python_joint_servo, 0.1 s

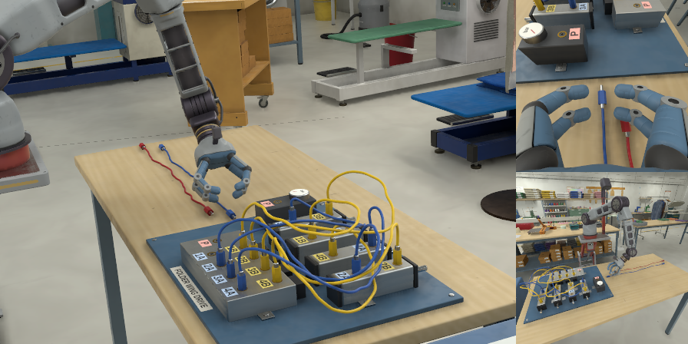R joints -24 66 98 -52 56 -108, 669 42 36, -3 -73 -68, -100 4 0, 32, tips 18 -24 131, 18 24 130, -18 24 131, -18 -24 131. Torso joints 567. Base. Camera 151 -1615 661, 32 89 -31, 93 -36 -7
arm.servo_j([-0.425, 1.148, 1.705, -0.910, 0.981, -1.883])
arm.gripper.move(0.032)
arm.move_thumb(0.018, -0.024, 0.131)
arm.move_index(0.018, 0.024, 0.130)
arm.move_middle(-0.018, 0.024, 0.131)
arm.move_ring(-0.018, -0.024, 0.131)
torso.move(0.567)
base.move(0.000, 0.000, 0.000)

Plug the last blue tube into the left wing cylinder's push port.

arm.servo_j([-0.414, 1.153, 1.715, -0.934, 0.968, -1.873])
arm.gripper.move(0.027)
arm.move_thumb(0.018, -0.020, 0.131)
arm.move_index(0.018, 0.020, 0.130)
arm.move_middle(-0.018, 0.020, 0.131)
arm.move_ring(-0.018, -0.020, 0.131)
